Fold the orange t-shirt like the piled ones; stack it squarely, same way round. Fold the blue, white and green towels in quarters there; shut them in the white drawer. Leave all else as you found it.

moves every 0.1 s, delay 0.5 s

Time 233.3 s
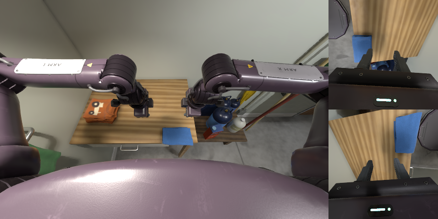C558 R526615323492594533498533406050e603545295 L479615323508594533497467594050e402541298 E500558

R496482495503500497500e487473497 L497481495503500503500e507474492
R498489496502500498500e491483497 L498488496503500502500e505484495
L499496498501500501500
R500499499
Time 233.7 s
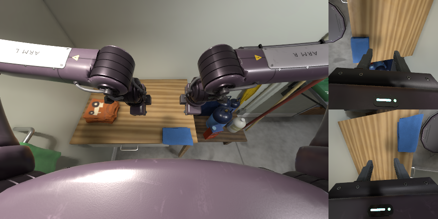C558 R524605321497592539499538408050e598530296 L477605321503592539498461592050e403528297 E500558

hold
hold
hold
L501499497
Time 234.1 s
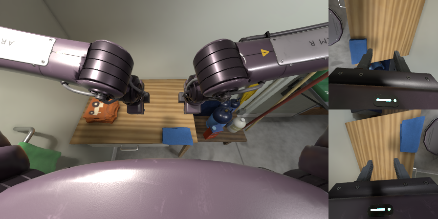C558 R523599320500591542500542409050e593519296 L476599320500590543500457590050e406517294 E500558

R499499498
hold
L500499499
hold
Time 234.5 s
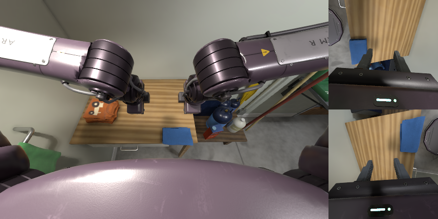C558 R523599320500591542500542409050e593519295 L475599320500591542500458591050e406517293 E500558

hold
B500500501
B500501505
B500503512
